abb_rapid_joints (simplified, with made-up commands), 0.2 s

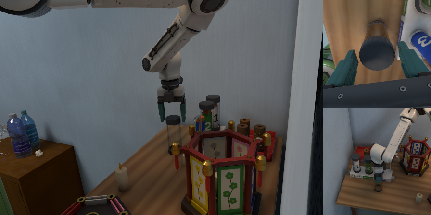R joints -31 90 -127 111 75 -56 -126, 470 448 146, 0 0 -100, 100 2 0, 72. Torso joints 583. Base. Camera 701 -395 490, -29 90 -32, 96 28 -9
MoveAbsJ [-30.6,90.2,-126.7,110.8,75.4,-56.2,-125.6], v10, fine, tool0;
g_MoveTo 71.9;
Set_torso [583.1];
Set_base [0.0,0.0,0.0];

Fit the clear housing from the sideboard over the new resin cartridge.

MoveAbsJ [-31.0,89.3,-127.5,109.9,74.4,-55.5,-125.3], v60, fine, tool0;
